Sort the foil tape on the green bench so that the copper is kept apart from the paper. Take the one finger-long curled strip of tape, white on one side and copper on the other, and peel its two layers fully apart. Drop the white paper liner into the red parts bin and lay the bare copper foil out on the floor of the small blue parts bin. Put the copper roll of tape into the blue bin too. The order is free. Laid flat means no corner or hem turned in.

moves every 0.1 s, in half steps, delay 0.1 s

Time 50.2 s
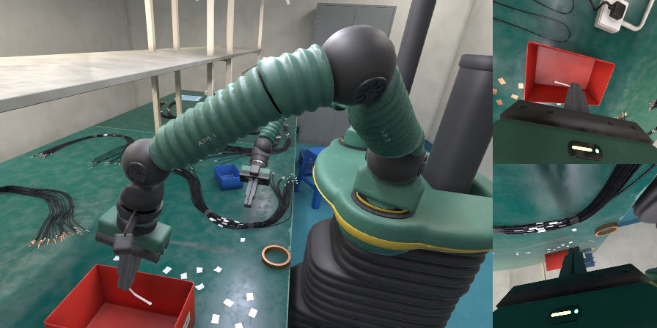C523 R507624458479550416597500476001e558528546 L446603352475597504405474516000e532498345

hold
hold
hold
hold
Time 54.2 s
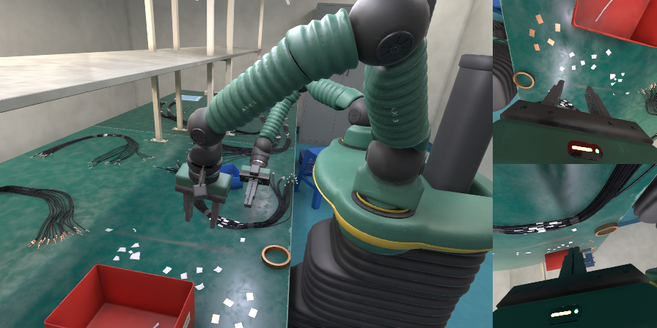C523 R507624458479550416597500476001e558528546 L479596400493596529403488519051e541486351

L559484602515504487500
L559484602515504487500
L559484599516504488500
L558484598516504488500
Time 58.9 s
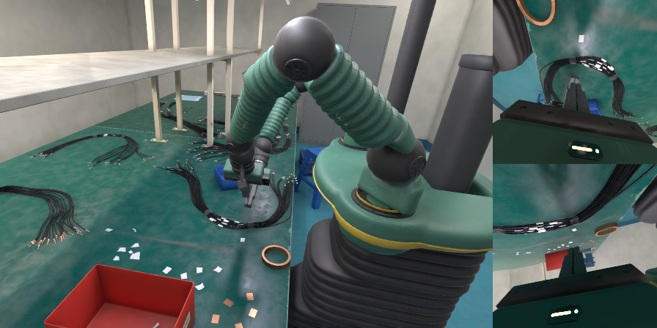C523 R507624459479550416597500476001e558528546 L505610453511587548403500524000e521495369

hold
L502496496
L502494496
L502492496
L502492496
hold
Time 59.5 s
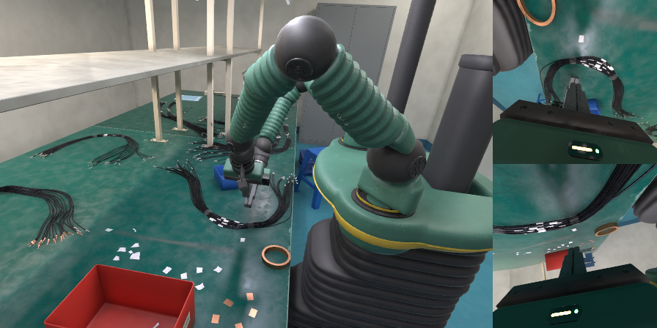C523 R507624458479550416597500476001e558528546 L505609453511587548403500524000e521495369

hold
hold
L502496499500500500540
hold
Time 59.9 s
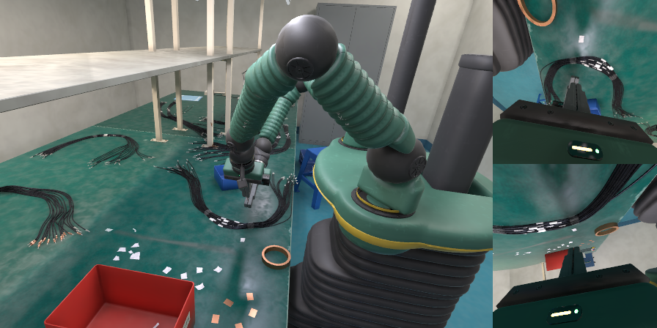C523 R507624458479550416597500476001e558528546 L505609452511587548403500524002e521495369

hold
hold
hold
hold
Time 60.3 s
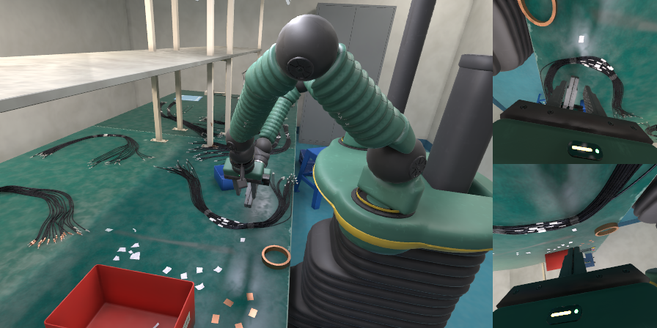C523 R507624459479550416597500476001e558528546 L505609452511587548403500524040e521495369

hold
hold
L502484490500494500500
L502462475499486498500
L504458468496478495540
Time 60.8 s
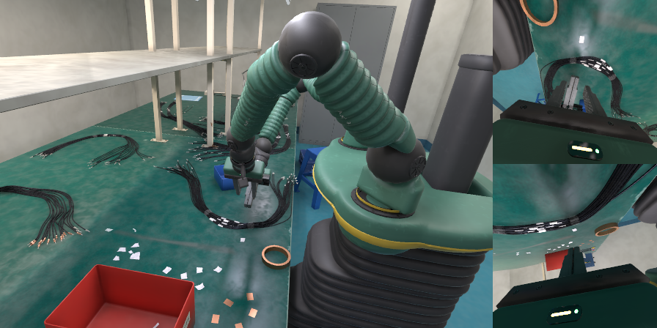C523 R507625459479550416597500476001e558528546 L505605450509587548402500519040e525491367

L509474471495472494540
R496498520508498503500 L512490477495468491540
R483498554521496509500 L511498480494466490540
R474496580530496514500 L513502481492464491540
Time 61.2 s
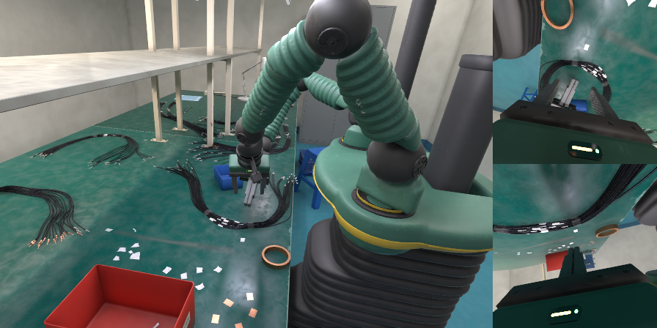C523 R505624464479555419597505478001e558524545 L507602445504589546400506496085e532485368

R474496589534496515500 L516502481492464494500
R473496592536494517500 L516502481492466494500
R472496590534494515500 L513502481493466492500
R471496589534494515500 L513504481493466492500
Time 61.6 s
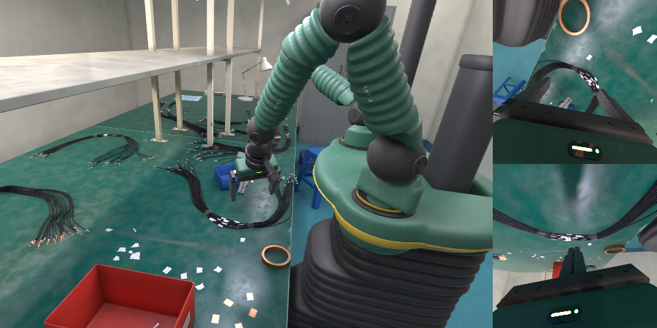C523 R499624483474570434597521485001e561513542 L510603441497591541405511469110e538479374

R471496589534494515500e500460476 L513504481493466492500
R472494590534494515500 L516502481492464491500
R472494590534494515500 L516502481492464491500
R471494591534496515500 L516502481493466492500
